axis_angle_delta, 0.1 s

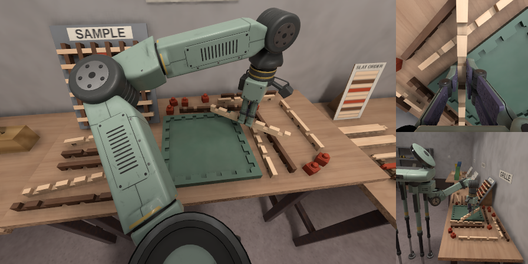R 583 -215 87, 1 -1 -100, -77 64 -1, 13. Base. Head -7 47. Camera 236 -10 416, 68 -8 -73, -12 -99 0

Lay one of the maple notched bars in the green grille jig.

position: -0.1 6.5 -0.1; rotation: 0.00 0.03 1.00 17.5; gripper: 0.6
base: 0.0 0.0 0.0
head: -0.1 0.0
